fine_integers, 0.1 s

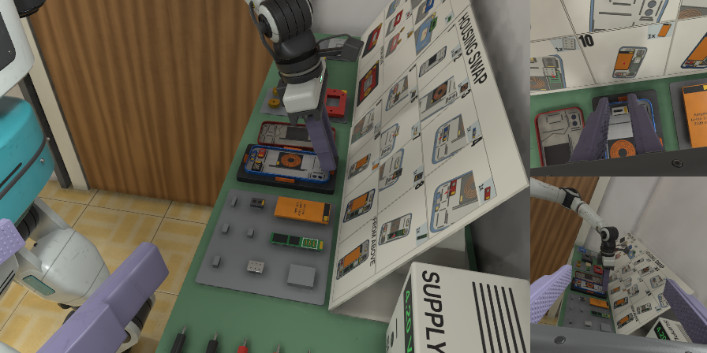R 402 -205 303, 24 97 -7, 93 -21 29, 128. L 554 256 36, 33 0 -94, 0 -100 0, 25. Camera 564 -354 533, -15 73 -67, 98 20 0
40233,-20528,30299,-13131,-13845,-15491,12800,55358,25618,3633,-30950,-42,-5245,2545

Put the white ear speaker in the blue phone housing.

40232,-20534,30305,-13130,-13845,-15493,12800,55402,24687,3927,-30940,-43,-5247,3645
